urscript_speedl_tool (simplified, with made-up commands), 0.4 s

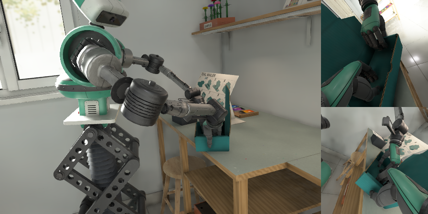R 168 389 911, 2 99 13, 5 -13 99, 4, tips 16 39 122, 20 58 124, 4 57 123, -12 56 120, -27 60 109. L 194 404 1053, 3 100 -2, -57 3 82, 17, tips 15 -32 124, 21 -63 125, 4 -64 125, -12 -63 122, -28 -66 109. Base. Camera 422, -2 23 97, 100 9 0

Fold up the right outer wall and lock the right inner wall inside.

right: speedl(in_tool([0.001, 0.002, 0.017, 0.43, 0.00, 0.00]), a=5)
right: rq_move(254)
right: set_thumb([0.001, 0.013, -0.010])
right: set_index([0.000, -0.007, -0.003])
right: set_middle([0.000, -0.003, 0.000])
right: set_ring([0.000, -0.004, 0.000])
right: set_little([0.000, -0.003, 0.000])
left: speedl(in_tool([0.000, 0.000, 0.000, 0.00, 0.00, 0.00]), a=5)
left: rq_move(198)
left: set_thumb([-0.002, 0.003, 0.001])
left: set_index([0.000, 0.000, 0.000])
left: set_middle([0.000, 0.000, 0.000])
left: set_ring([0.000, 0.000, 0.000])
left: set_little([0.000, 0.000, 0.000])
set_base([0.000, -0.001, -0.002])
